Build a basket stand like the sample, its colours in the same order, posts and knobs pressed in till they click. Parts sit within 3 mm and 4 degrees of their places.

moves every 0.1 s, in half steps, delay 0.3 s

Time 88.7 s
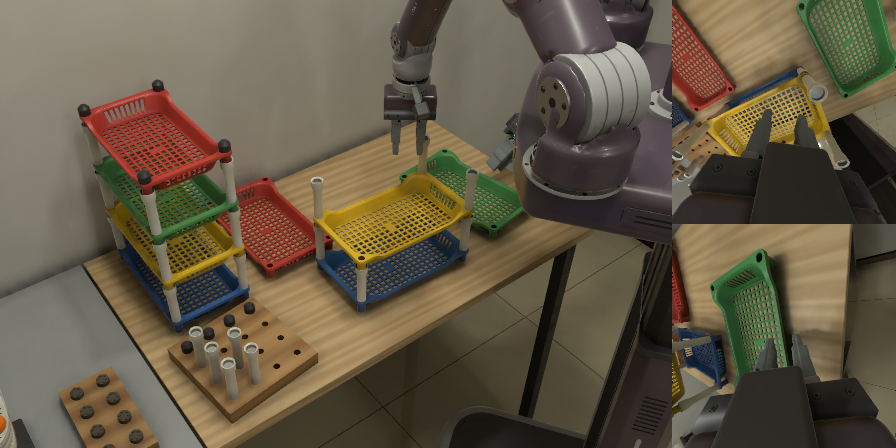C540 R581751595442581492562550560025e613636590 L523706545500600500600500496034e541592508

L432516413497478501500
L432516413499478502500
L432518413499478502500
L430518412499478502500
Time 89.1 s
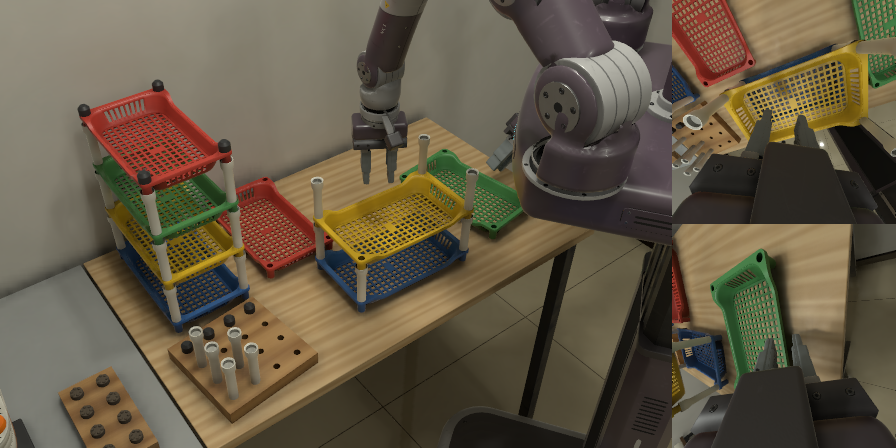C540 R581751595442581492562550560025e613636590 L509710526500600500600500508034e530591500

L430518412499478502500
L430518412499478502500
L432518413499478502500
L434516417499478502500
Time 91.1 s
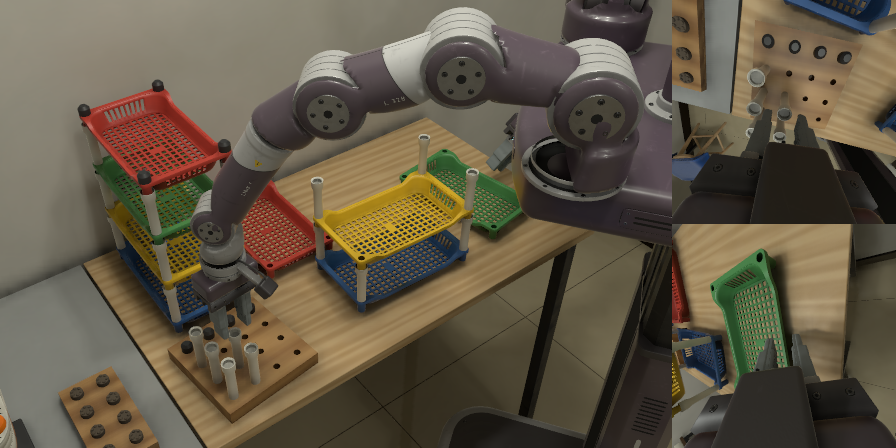C540 R581751595442581492562550560025e613636590 L449731457500600499574500568034e492619452

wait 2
R500494491499500502500 L501508498
R500492484 L500520500
R499494481 L502536501
R498498483501500498500 L502548501502500501500
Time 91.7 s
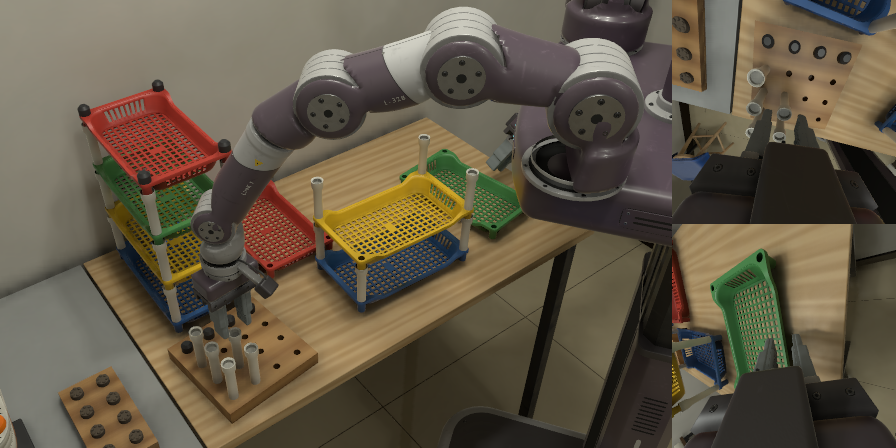C540 R581751595442581492562550560025e613636590 L449731457500600499574501568034e493619452

R500498491 L501542498
R500498496 L501528498
R502498497 L501512498
hold
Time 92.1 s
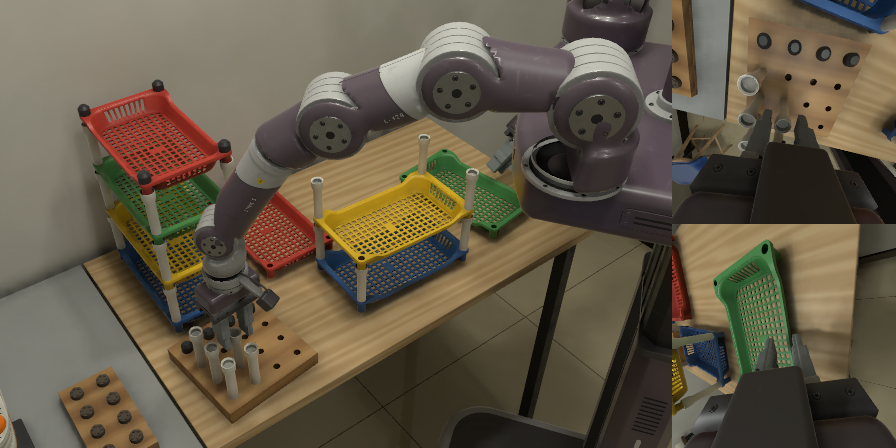C540 R581751592442581492562550560025e613635589 L449739457500600500574500568034e493627452

hold
L501498498500500500466
hold
hold
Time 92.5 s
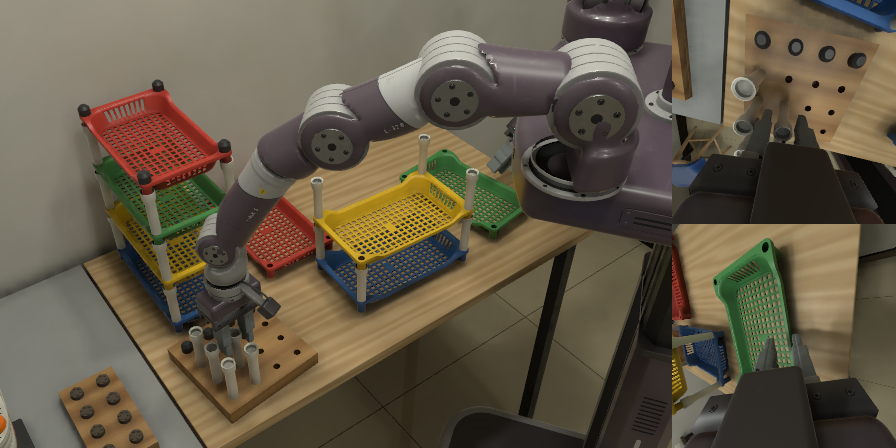C540 R581750592442581492562550560025e613635589 L449742457500600500574500568034e493631452

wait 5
L501496498
L501486498
L501472498
L506452501
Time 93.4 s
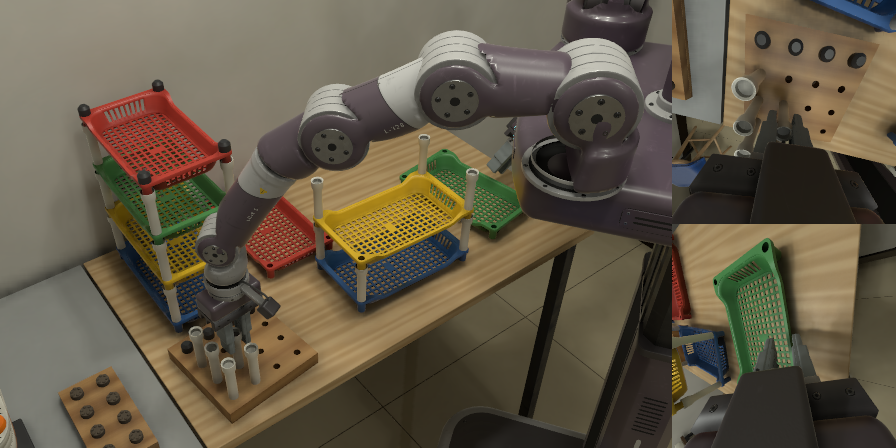C540 R581750592442581492562550560025e613635589 L449742457500600500574500568021e493631452

L513436505
L533430519
L554430535
L570434546
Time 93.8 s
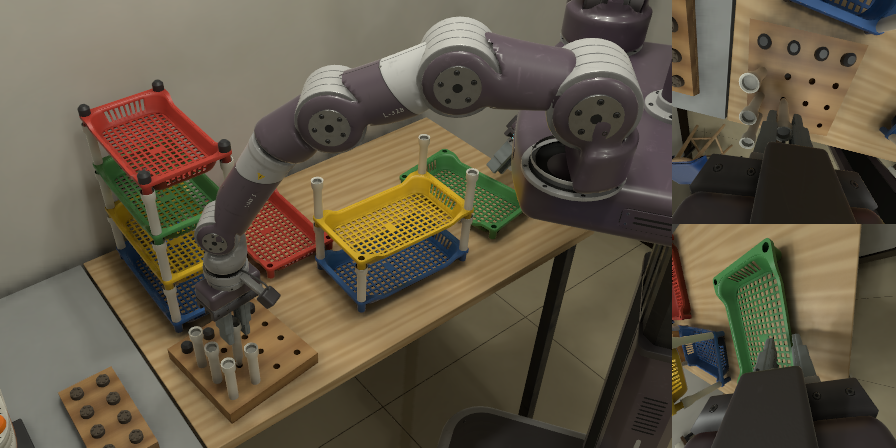C540 R581750592442581492562550560025e613635589 L450735458499600500574501568021e493624452

L577442550
L582450553
L584456554
L584462554
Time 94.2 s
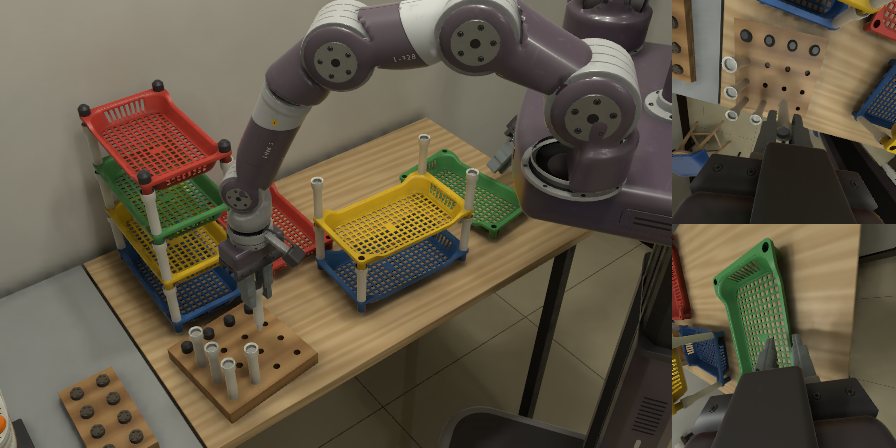C540 R581750592442581492562550560025e613635589 L461720466499600500574501568021e496605458

L586466555
L585464557
L586464555
L582472553
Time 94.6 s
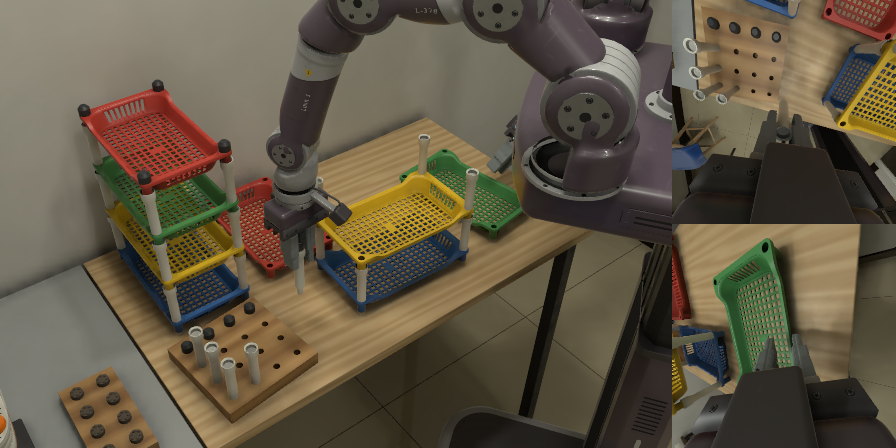C540 R581750592442581492562550560025e613635589 L478712478499600500574501568021e504591467

L574482548
L557492534
L534498521
L516502509
